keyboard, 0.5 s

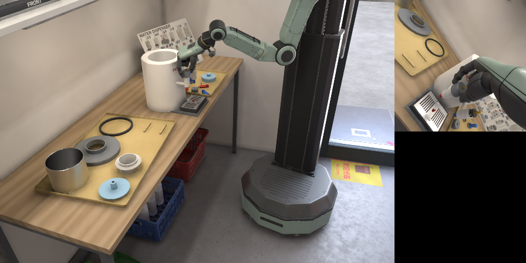R -75 667 1530, -10 96 25, -99 -12 8, 4, tips -1 40 149, 40 73 150, 8 54 84, -13 50 75. Base. Camera 1683, -2 55 83, 100 4 0

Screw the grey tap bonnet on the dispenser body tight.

> x4 thumb 9 -6 0 index -7 5 0
